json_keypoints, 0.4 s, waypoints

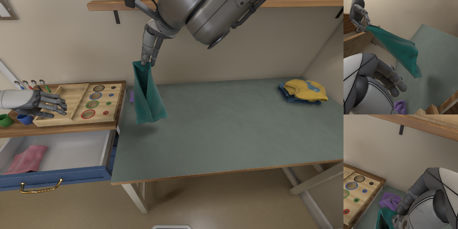R 567 90 1182, -1 38 -92, 99 14 4, 1, tips 18 47 131, 18 64 135, 7 64 135, -11 55 130. L 515 442 1002, 36 -32 -88, -10 92 -37, 45, tips 14 -21 134, 25 -81 136, 7 -81 135, -12 -82 131. Base. Head 0 46. Camera 135 3 1391, 69 0 -72, 0 -100 0
{"right": {"points": [568.4, 43.8, 1292.8, 556.6, 88.2, 1181.5, 577.3, 91.0, 1182.3], "thumb": [18.2, 46.8, 131.3], "index": [18.4, 63.9, 135.0], "middle": [6.6, 63.9, 135.3], "ring": [-11.2, 54.6, 130.4]}, "left": {"points": [472.5, 479.9, 1107.4, 512.0, 471.4, 989.9, 518.2, 411.8, 1014.0], "thumb": [13.7, -20.6, 134.0], "index": [25.2, -81.4, 135.9], "middle": [6.7, -81.4, 135.5], "ring": [-11.6, -81.8, 131.5]}, "base": [0.0, 0.0, 0.000], "head": [0.001, 0.801]}

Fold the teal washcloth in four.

{"right": {"points": [570.6, 43.7, 1277.1, 559.1, 87.4, 1165.5, 578.8, 90.2, 1166.3], "thumb": [21.2, 75.0, 116.1], "index": [21.3, 42.2, 125.8], "middle": [6.2, 51.6, 129.4], "ring": [-11.2, 54.9, 130.5]}, "left": {"points": [470.7, 469.8, 1107.0, 510.1, 459.2, 990.5, 516.7, 405.9, 1011.9], "thumb": [14.2, -26.7, 133.6], "index": [24.7, -76.5, 135.4], "middle": [6.7, -79.4, 135.0], "ring": [-11.6, -78.8, 131.5]}}
